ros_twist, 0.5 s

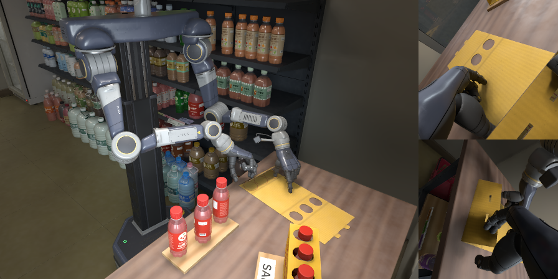R 447 150 55, 36 -9 -93, 26 97 1, 50, tips 15 14 124, 24 79 125, 6 79 125, -10 40 66, -21 39 60. L 537 289 13, 2 0 -100, -94 34 -2, 70, tips 15 13 122, 15 -99 125, 6 -43 74, -10 -40 66, -21 -39 60. Base. Camera 1091 -546 735, -68 55 -48, 63 78 1

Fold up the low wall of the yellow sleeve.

right_twist: {linear: {x: -0.114, y: -0.012, z: 0.066}, angular: {x: -0.02, y: -0.05, z: -0.01}}
right_gripper: {position: 0.052}
right_thumb: {thumb_x: 0.000, thumb_y: 0.000, thumb_z: 0.000}
right_index: {index_x: 0.000, index_y: 0.000, index_z: 0.000}
right_middle: {middle_x: -0.002, middle_y: 0.002, middle_z: 0.001}
right_ring: {ring_x: 0.000, ring_y: 0.000, ring_z: 0.000}
right_little: {little_x: 0.000, little_y: 0.000, little_z: 0.000}
left_twist: {linear: {x: -0.001, y: 0.000, z: 0.000}, angular: {x: 0.00, y: 0.00, z: 0.00}}
left_gripper: {position: 0.054}
left_thumb: {thumb_x: -0.001, thumb_y: -0.002, thumb_z: -0.001}
left_index: {index_x: 0.002, index_y: 0.000, index_z: -0.001}
left_middle: {middle_x: 0.000, middle_y: 0.000, middle_z: 0.000}
left_ring: {ring_x: 0.000, ring_y: 0.000, ring_z: 0.000}
left_little: {little_x: 0.000, little_y: 0.000, little_z: 0.000}
cmd_vel: {linear: {x: 0.000, y: 0.000}, angular: {z: 0.000}}
